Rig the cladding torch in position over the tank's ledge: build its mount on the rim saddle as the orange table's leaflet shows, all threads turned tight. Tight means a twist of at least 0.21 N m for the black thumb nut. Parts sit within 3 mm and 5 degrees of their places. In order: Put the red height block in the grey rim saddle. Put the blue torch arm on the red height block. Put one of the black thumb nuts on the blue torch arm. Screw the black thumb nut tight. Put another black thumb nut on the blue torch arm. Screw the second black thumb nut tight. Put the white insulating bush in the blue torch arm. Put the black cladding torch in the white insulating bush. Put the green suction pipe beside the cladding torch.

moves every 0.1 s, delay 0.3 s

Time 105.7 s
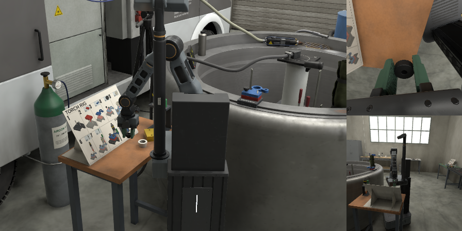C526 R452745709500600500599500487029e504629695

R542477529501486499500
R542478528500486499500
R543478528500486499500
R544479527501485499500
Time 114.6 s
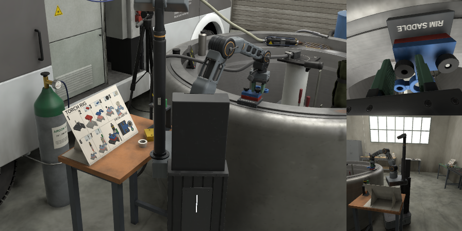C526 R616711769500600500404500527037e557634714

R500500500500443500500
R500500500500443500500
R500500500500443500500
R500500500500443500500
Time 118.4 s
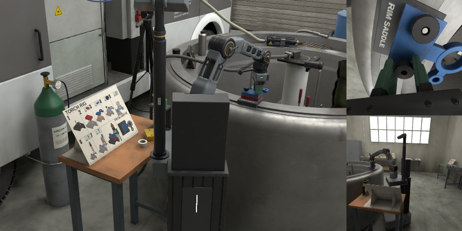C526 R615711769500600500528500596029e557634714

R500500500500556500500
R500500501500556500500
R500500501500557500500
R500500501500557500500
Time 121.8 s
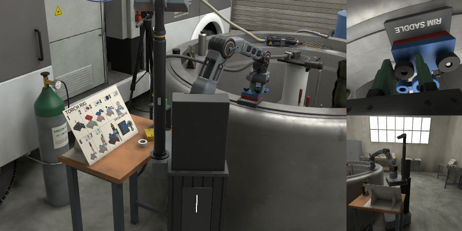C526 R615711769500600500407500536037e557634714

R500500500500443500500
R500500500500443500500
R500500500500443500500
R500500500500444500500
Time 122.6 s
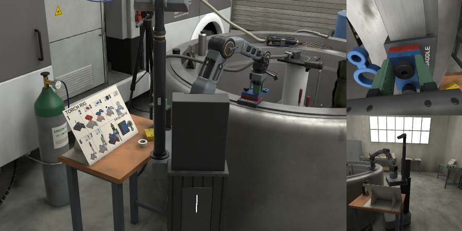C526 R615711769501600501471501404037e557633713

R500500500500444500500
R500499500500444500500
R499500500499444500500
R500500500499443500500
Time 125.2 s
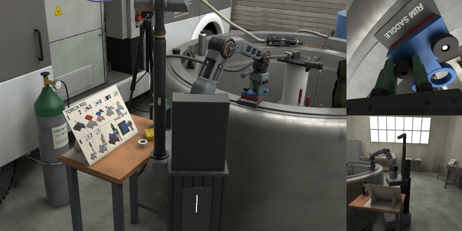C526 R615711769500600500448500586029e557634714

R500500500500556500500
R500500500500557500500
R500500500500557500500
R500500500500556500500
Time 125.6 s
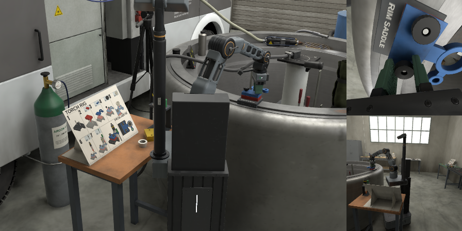C526 R615711769500600500519500598029e557634714

R500500500500556500500
R500500500500557500500
R500500500501557500500
R500500500501556500500
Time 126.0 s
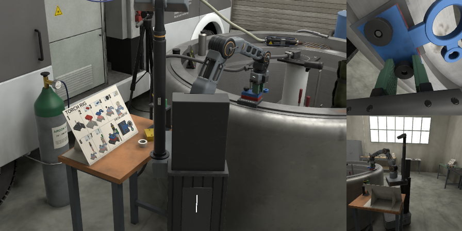C526 R615711769500600500585500553029e557634714

R500500500500556500500
R500500500500556500500
R500500500500556500500
R500500500500557500500
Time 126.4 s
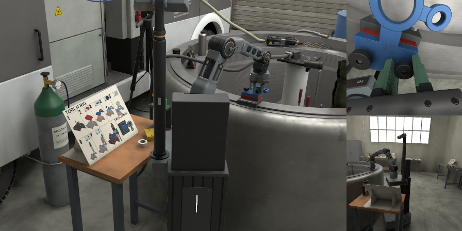C526 R615711769500600501596501473029e557634713

R500500500500557500500
R500500500500557500500
R500500500500557500500
R500500500500556500500
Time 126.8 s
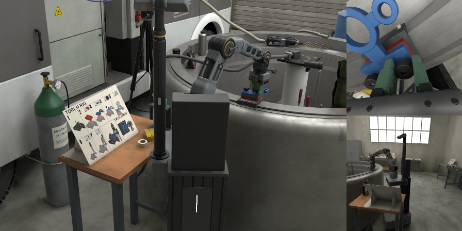C526 R615711769500600501546501411029e557634713

R500500500500556500500
R500500500500557500500
R500500500500557500500
R500500500500556500500
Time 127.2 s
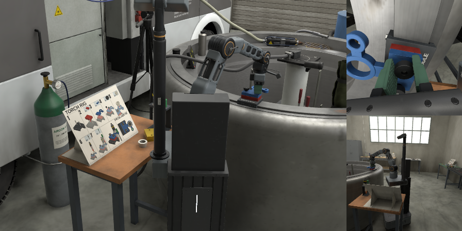C526 R615711769500600501466501406029e557634713

R500500500500556500500
R500500500500556500500
R500500500500557500500
R500500500500557500500
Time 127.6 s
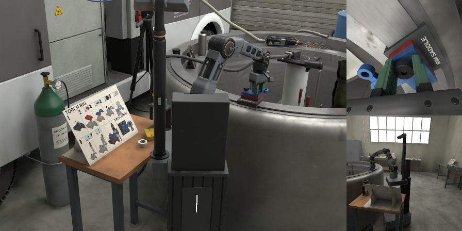C526 R615711769500600500408500461029e557634713

R500500500500554500510
R500500500500538500509
R500500500500520500500
hold
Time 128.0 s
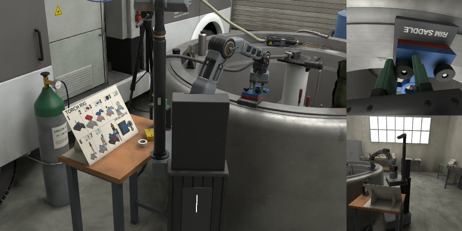C526 R615711769500600500409500541029e557634714

hold
R500500500500500500500
hold
hold
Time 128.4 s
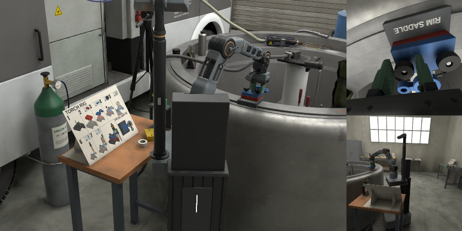C526 R615711769500600500417500556038e557634714

hold
R500500500500477500500
R500500500500454500500
R500500500500444500500
R500500500500444500500
R500500500500443500500
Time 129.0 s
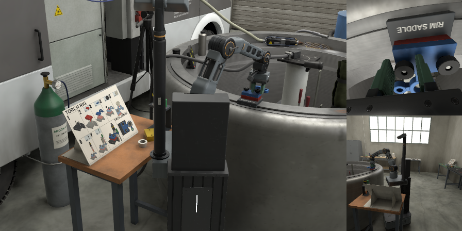C526 R615711769500600500404500527038e557634714

R500500500500443500500
R500500500500444500500
R500500500500444500500
R500500500500444500500
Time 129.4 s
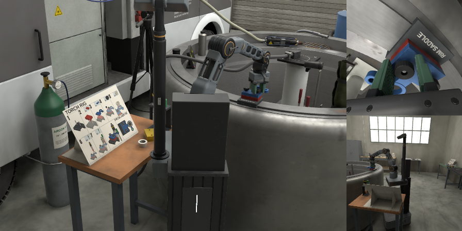C526 R615711769501600500421501439038e557634713

R500500500500443500500
R500500500500443500500
R500500500499444500500
R500500500499443500500
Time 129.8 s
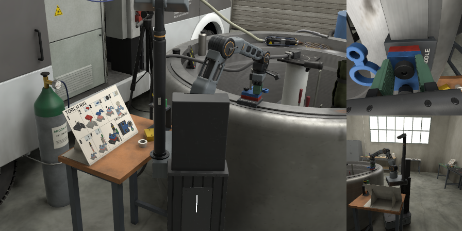C526 R615711769501600501481501402038e557634713

R500500500500443500500
R500500500500444500500
R500500500500443500500
R500500501499443500500
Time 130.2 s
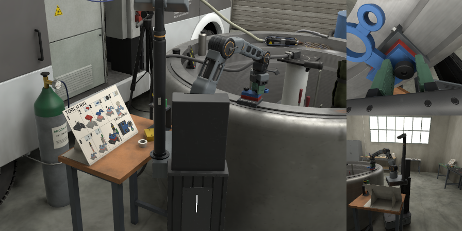C526 R615711769500600501560501420038e557634713

R500500500499444500500
R500500500500444500500
R500500500500443500500
R500499500500443500500
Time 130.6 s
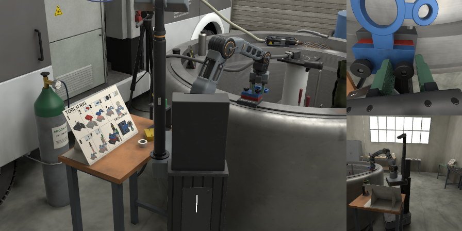C526 R615711769500600500599500490038e557634714

R500500500500444500500
R500500500500444500500
R500500500500444500500
R500500500500443500500
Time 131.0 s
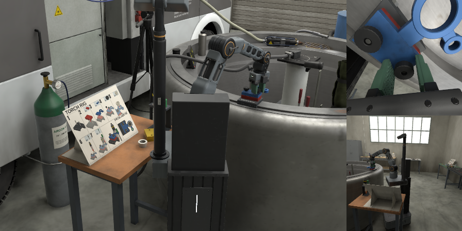C526 R615711769500600501575500567038e557634714

R500500500500443500500
R500500500500443500500
R500500500500447500462
R500500500500464500500
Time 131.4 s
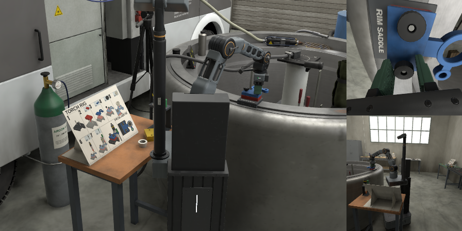C526 R615711769499600500501500600038e558634714

R500500500500483499500
R500500500500494499500
R500499500500498500500
hold
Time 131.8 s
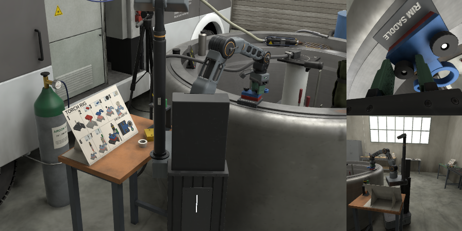C526 R615711769500600500450500586032e557634714

hold
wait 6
R500498500500523500500
R500498500500546500500
R500498500500556500500
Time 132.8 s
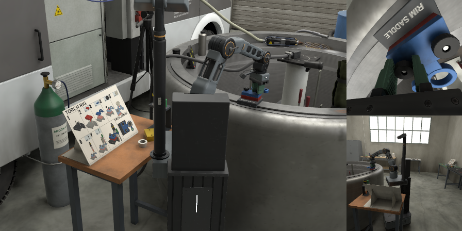C526 R616711769500600500448500585028e557634714

R499498500500556500500
R499499500500556500500
R499499500500556500500
R500499501500557500500
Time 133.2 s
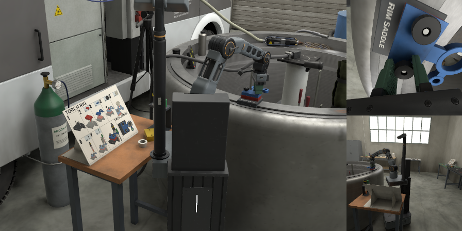C526 R616711769500600500519500598028e557634714

R499499501500557500500
R499499501500556500500
R500499501501557500500
R500499501501556500500
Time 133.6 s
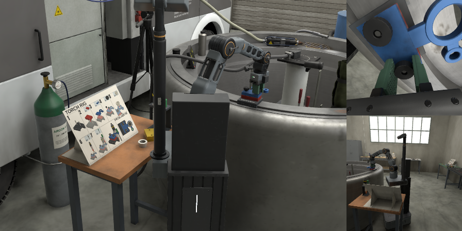C526 R615711769499600500585500553028e558634714

R500499501500556500500
R500499501500557500500
R500499501500556499500
R500499501500556499500
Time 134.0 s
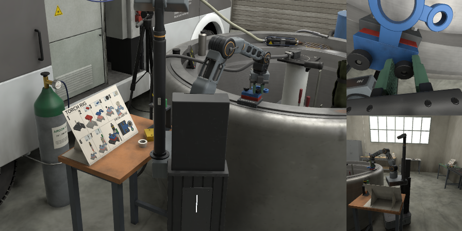C526 R615712769499600501596501473028e557634713

R501499501500556500500
R501499501500556500500
R501499501500557499500
R501499500500557499500
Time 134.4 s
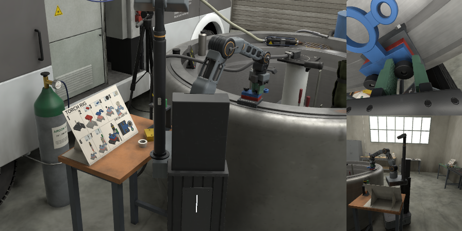C526 R615712769500600501546501411028e557634713

R501499500500556500500
R501499500500557500500
R501499500500557500500
R501499500500556500500
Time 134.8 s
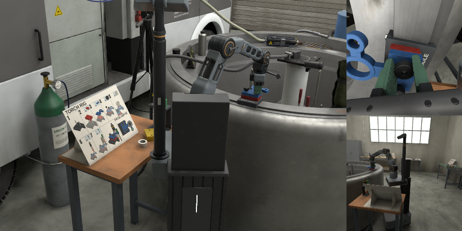C526 R615712769500600500456500410028e557634714

R501499500500556500500
R501499500500557500500
R500499500500557499500
R500499500500557499500
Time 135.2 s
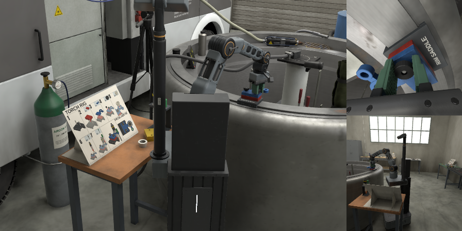C526 R615712769500600500404500471028e557634714

R500499500500553500510
R500499500500538500509
R500499500500520499500
hold
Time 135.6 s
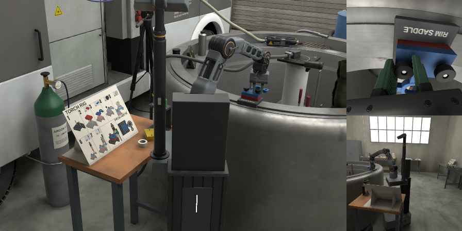C526 R615712769500600500409500540028e558634714

hold
R499500500500500500500
hold
hold
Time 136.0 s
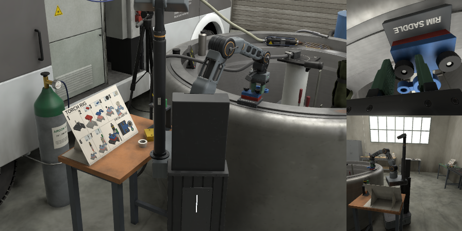C526 R615711769500600500417500556037e557634714

hold
hold
hold
R501501499
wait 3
R500500500500478500500
R500500500500455500500
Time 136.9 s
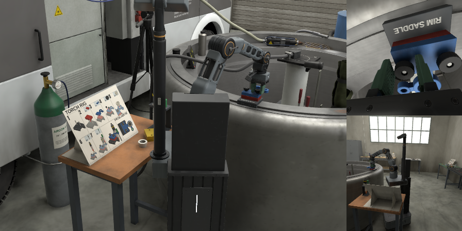C526 R616712769500600500417500556037e557634714

R500500500499446500500
R500499500499445500500
R500500500500444500500
R500500500500445500500
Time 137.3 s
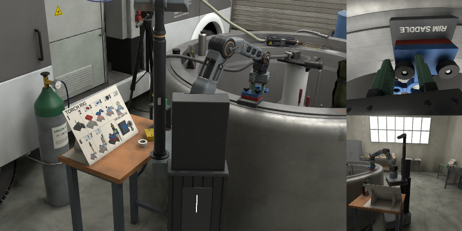C526 R616712769500600500402500518037e557634714

R500500500500444500500
R500500500500445500500
R500500500500445500500
R500499500500445500500
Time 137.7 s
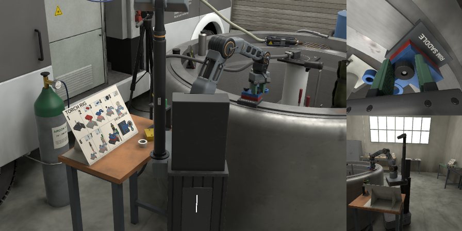C526 R615712769501600500419501441037e557634713

R500499500500445500500
R500500500499445500500
R500501500499445500500
R500500501500445500500
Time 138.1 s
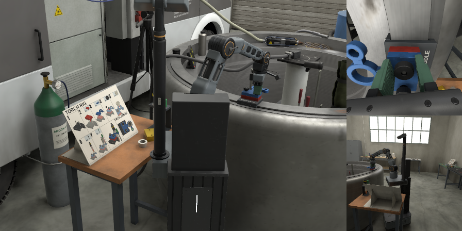C526 R615712769501600501497501400037e557633713

R500500500500445500500
R500500500500445500500
R500500500499445500500
R500500500499448500463
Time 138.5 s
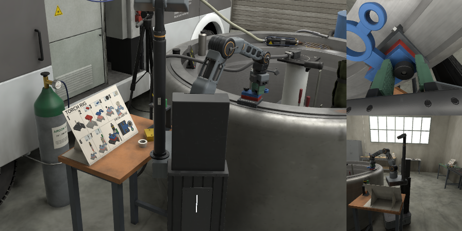C526 R615712769500600501563501422037e557634713

R500500500500464500500
R500500500500482500500
hold
hold
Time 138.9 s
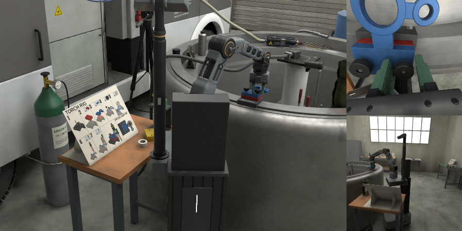C526 R615712769500600500599500487037e557634714

hold
hold
hold
R501500500500521500500
